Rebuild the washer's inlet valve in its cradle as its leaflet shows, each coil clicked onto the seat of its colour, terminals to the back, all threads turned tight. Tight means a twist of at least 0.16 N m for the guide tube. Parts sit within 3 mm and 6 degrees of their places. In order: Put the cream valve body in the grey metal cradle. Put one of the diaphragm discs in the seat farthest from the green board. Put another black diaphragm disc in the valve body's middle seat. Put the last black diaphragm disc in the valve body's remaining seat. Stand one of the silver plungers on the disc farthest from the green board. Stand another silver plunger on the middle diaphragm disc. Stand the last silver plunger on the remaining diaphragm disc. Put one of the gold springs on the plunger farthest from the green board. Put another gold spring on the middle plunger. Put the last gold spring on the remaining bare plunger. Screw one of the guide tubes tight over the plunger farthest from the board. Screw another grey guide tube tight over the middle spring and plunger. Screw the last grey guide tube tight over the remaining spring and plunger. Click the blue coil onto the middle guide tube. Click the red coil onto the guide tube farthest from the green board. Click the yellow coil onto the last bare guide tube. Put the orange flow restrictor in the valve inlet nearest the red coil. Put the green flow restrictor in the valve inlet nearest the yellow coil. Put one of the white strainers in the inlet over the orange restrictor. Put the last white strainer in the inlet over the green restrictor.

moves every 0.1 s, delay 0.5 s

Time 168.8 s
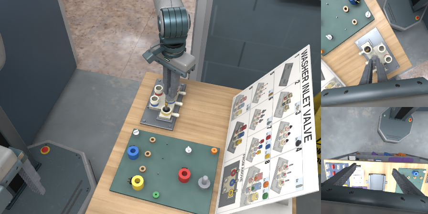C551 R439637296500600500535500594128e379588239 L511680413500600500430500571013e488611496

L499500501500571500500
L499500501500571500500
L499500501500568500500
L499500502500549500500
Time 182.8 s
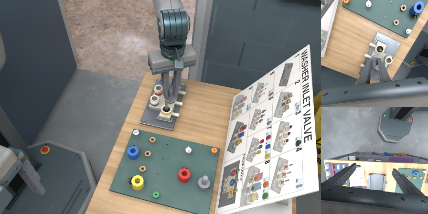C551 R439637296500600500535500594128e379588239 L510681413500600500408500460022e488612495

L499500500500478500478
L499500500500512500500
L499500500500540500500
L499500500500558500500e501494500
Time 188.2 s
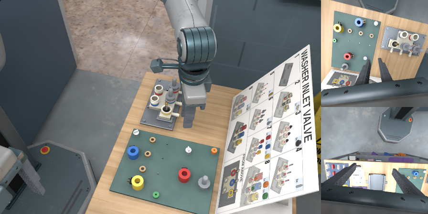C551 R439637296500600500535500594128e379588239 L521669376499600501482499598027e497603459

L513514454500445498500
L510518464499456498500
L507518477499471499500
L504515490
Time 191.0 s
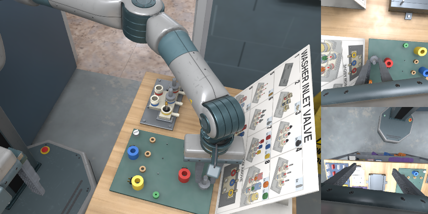C551 R439637296500600500535500594128e379588239 L532684341500600500400500504027e490610416

hold
L499498502
L499495501
L499489502
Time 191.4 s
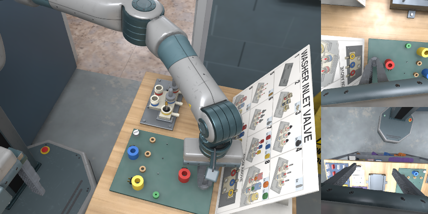C551 R439637296500600500535500594128e379588239 L532686341500600500400500504013e490612416

L499481502
L498467504500498500500
L497456506499493500500
L493453515499476500500
L489459525500458501500
L486470535500446501500
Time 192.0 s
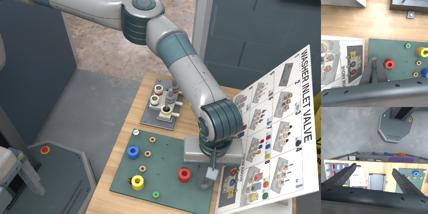C551 R439637296500600500535500594128e379588239 L532685341501600500400501504013e490612416

L484480541500441501500
L482488545500439501500
L480493547500438501500
L479496548500438501500
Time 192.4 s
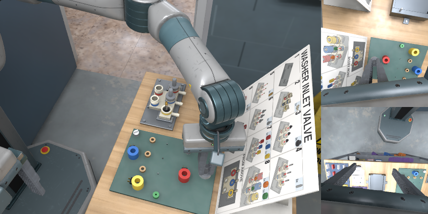C551 R439637296500600500535500594128e379588239 L531672343501600499401501490013e492605419

L479497548500437501500
L480498548500437501500e502500547
L480499548500437501500e500500546
L480499549500437501500e498500546
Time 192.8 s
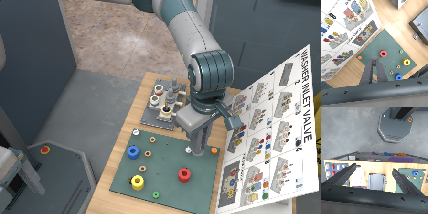C551 R439637296500600500535500594128e379588239 L526665356501600500428501430013e496601435

L480499549500437501500e496500547
L480499549500437501500
L480500548500437501500
L480504547500438502500
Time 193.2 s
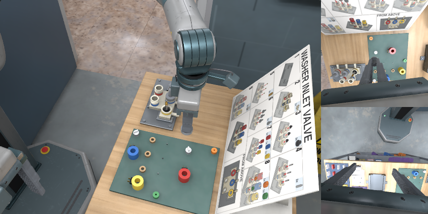C551 R439637296500600500535500594128e378588239 L520664371501600500492500400013e497601452

L481508544500440502500
L485512534501455502500
L490515522501474501500
L495513510
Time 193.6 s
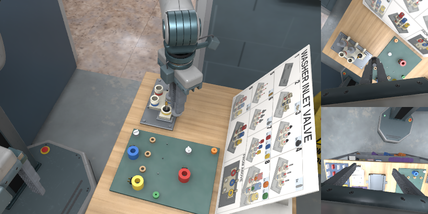C551 R439637296500600500535500594128e378588239 L514664387501600500560499420013e496601469

L498510504500497500500
hold
hold
hold
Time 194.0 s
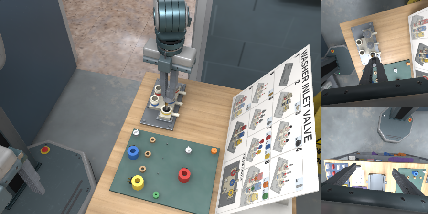C551 R439637296500600500535500594128e379588239 L508667400500600500595500469013e493602483

L499499500
L499499500
hold
hold
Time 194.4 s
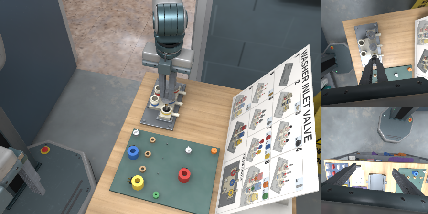C551 R439637296500600500535500594128e379588239 L507670402500600500597501474013e492605485

hold
L499499500
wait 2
L499500500
L499502500
L499504500
L499506500
L499506500
L499506500
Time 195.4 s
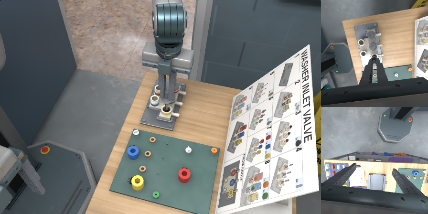C551 R439637296500600500535500594128e379588239 L507670402500600500597500474013e492605485

L499506501
L499506501
L499506501
L500505500
